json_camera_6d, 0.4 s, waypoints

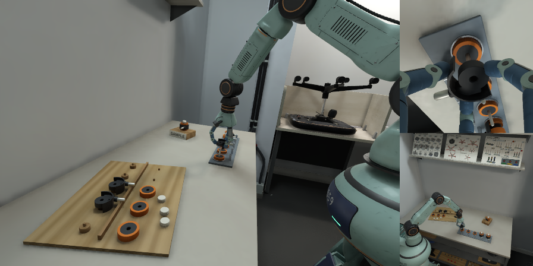R 103 42 903, -10 91 41, -43 -41 81, 44, tips 0 -29 146, 26 15 146, -26 16 146. Base. Camera 391, 9 -95 -29
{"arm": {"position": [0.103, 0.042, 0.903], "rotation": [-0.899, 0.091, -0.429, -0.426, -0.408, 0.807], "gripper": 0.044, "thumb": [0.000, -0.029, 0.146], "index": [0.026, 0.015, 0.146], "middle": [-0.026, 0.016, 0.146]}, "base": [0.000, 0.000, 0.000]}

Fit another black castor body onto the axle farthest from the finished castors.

{"arm": {"position": [0.108, 0.043, 0.910], "rotation": [-0.899, 0.095, -0.427, -0.426, -0.411, 0.806], "gripper": 0.029, "thumb": [0.000, -0.011, 0.138], "index": [0.002, 0.002, 0.134], "middle": [-0.002, 0.003, 0.135]}, "base": [0.000, 0.000, 0.000]}
